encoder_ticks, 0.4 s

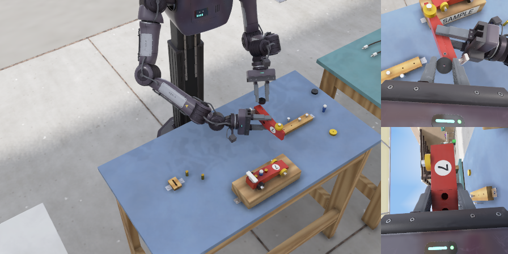R joints 30 24 -46 70 -21 26 -60, 627 16 130, 50 87 0, 0 0 -100, 44. L joints 14 2 -14 112 -58 -79 -125, 544 37 184, 61 -24 -75, -37 -93 0, 29. Torso joints 812. Base. Camera 1576 -770 1396, -62 29 -73, 44 90 -3
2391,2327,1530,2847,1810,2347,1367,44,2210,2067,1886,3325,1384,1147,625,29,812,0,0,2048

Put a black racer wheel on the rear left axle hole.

2391,2326,1530,2846,1811,2348,1366,34,2215,2070,1881,3320,1388,1151,626,25,812,0,0,2048
